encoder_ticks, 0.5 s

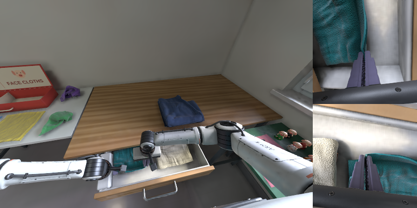R joints 54 17 -92 90 57 -73 -103, 376 -3 712, 0 10 -99, 1 99 10, 4. L joints 71 38 -120 112 41 -60 5, 371 167 712, 23 0 -97, -97 1 -23, 3. Torso joints 393. Base. Head -12 42. Camera 152 -17 1369, 73 -15 -67, -21 -98 0
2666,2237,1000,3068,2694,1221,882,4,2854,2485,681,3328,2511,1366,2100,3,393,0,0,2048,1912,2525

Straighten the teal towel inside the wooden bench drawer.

2708,2258,1026,3140,2716,1169,907,0,2930,2502,713,3357,2659,1331,2025,0,393,0,0,2048,1914,2524
